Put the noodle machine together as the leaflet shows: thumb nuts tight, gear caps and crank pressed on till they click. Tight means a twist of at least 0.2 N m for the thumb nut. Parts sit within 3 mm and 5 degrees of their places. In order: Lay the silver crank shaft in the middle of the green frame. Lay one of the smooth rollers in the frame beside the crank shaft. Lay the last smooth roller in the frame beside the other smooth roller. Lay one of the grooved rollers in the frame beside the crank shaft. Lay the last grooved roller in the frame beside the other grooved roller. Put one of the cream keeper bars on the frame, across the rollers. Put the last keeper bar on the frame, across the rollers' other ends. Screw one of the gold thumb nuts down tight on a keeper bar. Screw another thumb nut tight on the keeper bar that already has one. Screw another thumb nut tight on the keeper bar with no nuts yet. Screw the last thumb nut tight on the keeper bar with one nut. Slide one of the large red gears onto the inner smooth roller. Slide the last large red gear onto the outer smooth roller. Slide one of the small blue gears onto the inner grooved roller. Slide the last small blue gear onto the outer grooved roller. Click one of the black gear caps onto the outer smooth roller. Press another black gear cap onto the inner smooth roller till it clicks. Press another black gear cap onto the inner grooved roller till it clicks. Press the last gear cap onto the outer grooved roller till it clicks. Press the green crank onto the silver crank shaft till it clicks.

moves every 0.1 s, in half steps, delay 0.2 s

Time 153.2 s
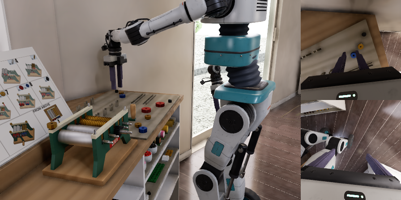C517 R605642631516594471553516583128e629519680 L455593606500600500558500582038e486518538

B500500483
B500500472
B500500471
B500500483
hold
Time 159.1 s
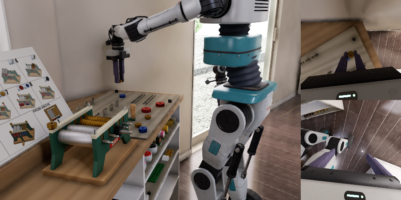C517 R611642631514594470559516579128e639519677 L458587617499600500564501577025e485515547

hold
B500500503
B500500513
B500500528
L497500498 B500500542
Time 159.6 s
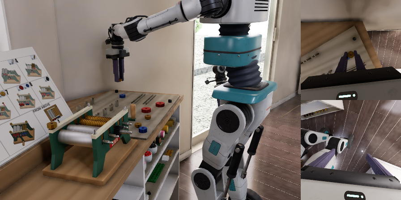C517 R610642631514594470558517580128e637519678 L457586615500600499563501578025e485515546

R498500499 B500500553
L499498497 B500500562
B500500568
B500500571
B500500570
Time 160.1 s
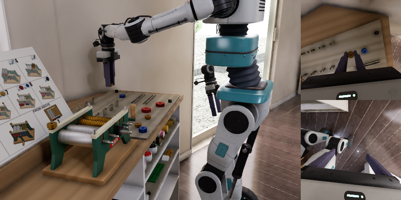C517 R593642632520594474540517590128e610519683 L446586584500600500545501589025e488515522

B500500567
L500500500 B500500561
B500500552
B500500541
L501500503 B500500528
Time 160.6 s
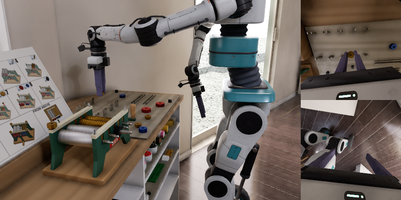C517 R574642628526594479517516597128e577519682 L443586546500600500522500598025e499515496

B500500513
L499500504
R502500501
L500498500
hold
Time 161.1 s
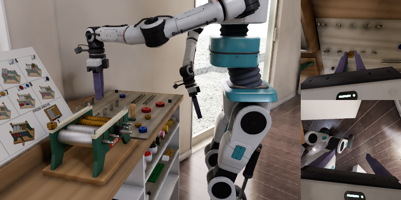C517 R570642627527594481512516598128e570519681 L444586538500600500517500599025e502515491

hold
hold
L502490479500492500500
L503478456500482500500
L504470437500474500500
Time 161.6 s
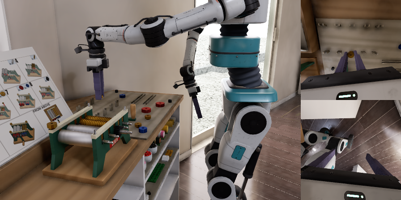C517 R570642627527594481512516598128e571519681 L444586538500600499516501599025e502515491

L506466427501468498500
L506464424501466498500
L505464428501466498500
L504468433500466500500
L504472437498464499500
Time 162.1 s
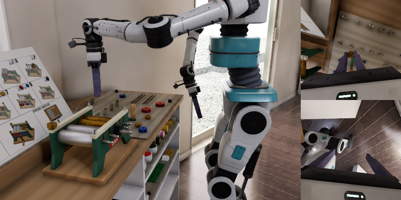C517 R570642627527594481512516598128e571519681 L445576518500600500485500599025e505513472

L503474442499464497500
L504474445501466498500e511484462
L504476447500466500500
L504478452500466500500
L501482455500466500500
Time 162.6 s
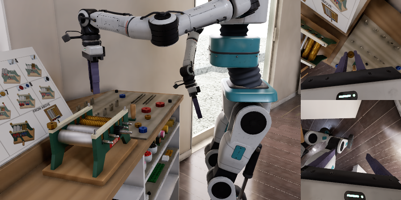C517 R570642627527594481512516598128e571519681 L446569503500600500456500590025e508511463

L500484457500466500500
L501486460498466499500
L501488462498464499500
L501492467500464500500
L501496467500466500500
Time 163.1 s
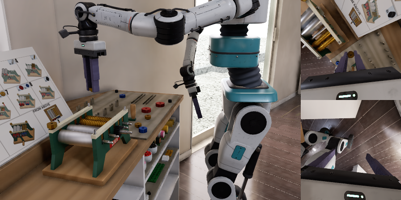C517 R570642627527594481512516598128e571519681 L446564490500600500426500567025e511509455

L498498467500466500500
L498502467499466502500
L500506461497466501500
L499508458500468500500
L497506464500474500500
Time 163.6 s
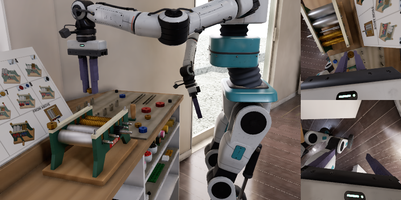C517 R570642627527594481512516598128e571519681 L446564481500600500410500543025e514509452

L497506472500482500500
L500504483
L501502491499496502500
hold
hold
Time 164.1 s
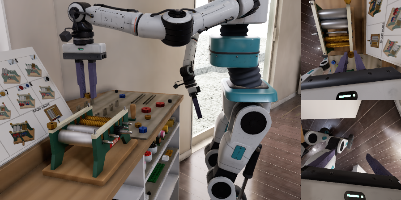C517 R570642627527594481512516598128e571519681 L446566474500600500403500526025e516510449

hold
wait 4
L497500505501500498500
L493502510
L494508508501500498500
L499516504
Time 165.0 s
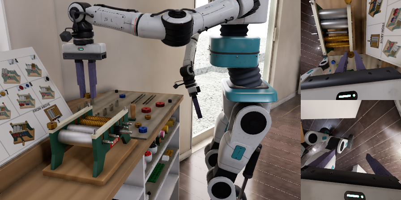C517 R570642627527594481512516598128e571519681 L445566474500600500403500525025e515510449

L501520498
L501520498
L500516500
L500514500
L500512500
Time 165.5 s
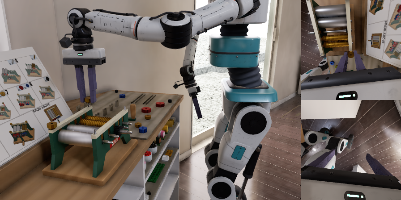C517 R570642627527594481512516598128e571519681 L445570475501600500403501525025e515511451

L500510500
hold
L499500502
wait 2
L499500502502542501500e502490494
L499500502502586501500
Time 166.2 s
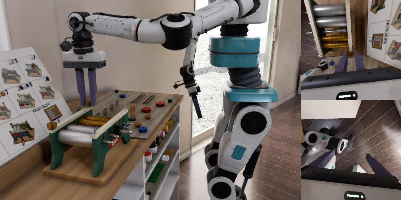C517 R570642627527594481512516598128e571519681 L445572475501600500403501525025e515512451

L499500502502598501500
L499500502502598501500
L499500502502600501500
L499500502502600501500
L499500502502598501500
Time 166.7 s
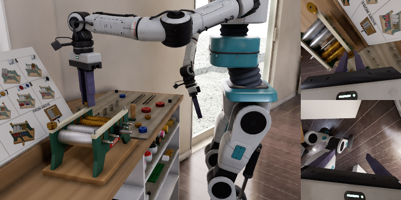C517 R570642627527594481512516598128e571519681 L445572475501600500442500581025e515511450

L499500502502598501500e502490494
L499500502502600501500
L499500502502600501500
L499500502503598499500
L499500502503598499500
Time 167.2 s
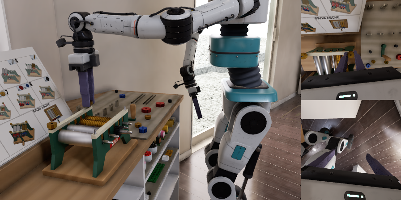C517 R570642627527594481512516598128e571519681 L445572475500600500532500595025e515509449

L499500502502600501500
L499500502502600501500e501490496
L499500502500598500500
L499500502500598500500
L499500502502600501500
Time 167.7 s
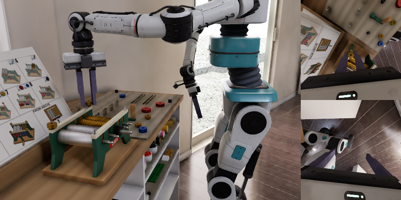C517 R570642627527594481512516598128e571519681 L445572475500600500596500529025e515507449

L501500503502600501500
L501500503502600501500
L499500502502600501500
L499500502502598501500e499490497
L499500502502598501500
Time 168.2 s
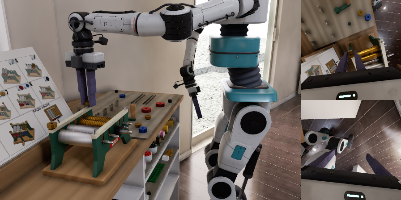C517 R570642627527594481512516598128e571519681 L445572475500600500579500439025e515506449

L499500502502600501500
L501500503502594501510
L501500503503560499509
L499500502503518499500
L499500502500464500500
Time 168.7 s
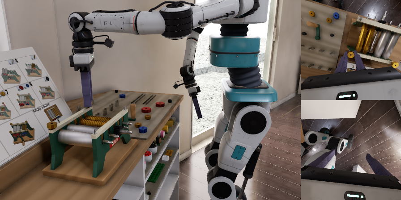C517 R570642627527594481512516598128e571519681 L445573475500600500493500400025e515505448

L502500501500418500500
L503502499500400500500
L499502497500396500500e501500498
L498500499500396500500
L501498498500396500500
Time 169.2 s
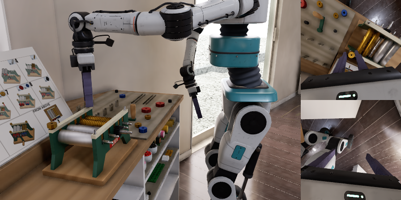C517 R570642627527594481512516598128e571519681 L445573475500600500547500412034e515506448

L503500499501396498500
L500500500499396497500
L499500502498398499500
L500502500498398499500e503500499
L501500498500396500500
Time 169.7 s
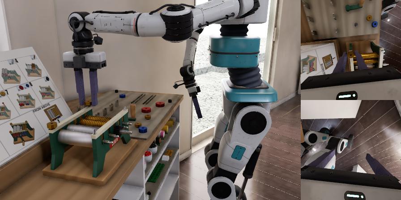C517 R570642627527594481512516598128e571519681 L445572475501600501598500482034e515507449

L499498497500396500500
L500500500500398500500
L499500502500398500500
L500500500499396497500
L500502500499396497500e501500503
